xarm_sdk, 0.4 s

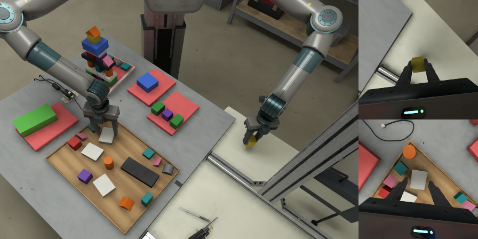R 482 -353 58, 0 0 -100, 32 95 0, 73. L 631 271 67, 1 0 -100, 5 100 0, 38. Base. Camera 1087 -263 1015, -53 21 -82, 21 97 11
right.set_servo_cartesian([482.3, -353.0, 57.8, -179.8, 0.0, 161.4])
right.set_gripper_position(483)
left.set_servo_cartesian([631.5, 271.5, 66.7, 179.7, 0.3, 177.2])
left.set_gripper_position(250)
base.move(0.0, 0.0, 0.0)

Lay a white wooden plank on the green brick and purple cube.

right.set_servo_cartesian([482.9, -352.8, 22.9, -179.8, 0.0, 161.8])
left.set_gripper_position(0)
base.move(0.1, 0.0, 0.0)
